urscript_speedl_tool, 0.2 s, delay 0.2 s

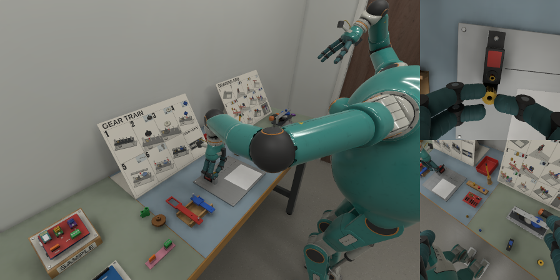R 524 182 996, -63 78 -4, 6 9 99, 126, tips 0 -75 146, 12 74 147, -12 74 147. L 13 538 645, 1 100 0, 60 0 80, 8, tips 0 13 129, 12 -12 131, -12 -12 128. Base. Camera 589, -1 51 86, 100 2 0

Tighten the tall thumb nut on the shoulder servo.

speedl(in_tool([0.000, 0.000, 0.000, 0.00, 0.00, 0.00]), a=5) # right
rq_move(0) # right
set_thumb([0.000, 0.000, 0.000]) # right
set_index([0.000, 0.000, 0.000]) # right
set_middle([0.000, 0.000, 0.000]) # right
speedl(in_tool([0.001, -0.012, 0.000, -0.03, 0.02, 2.09]), a=5) # left
rq_move(255) # left
set_thumb([0.000, 0.000, 0.000]) # left
set_index([0.000, 0.000, 0.000]) # left
set_middle([0.000, 0.000, 0.000]) # left
set_base([0.000, 0.000, 0.00])
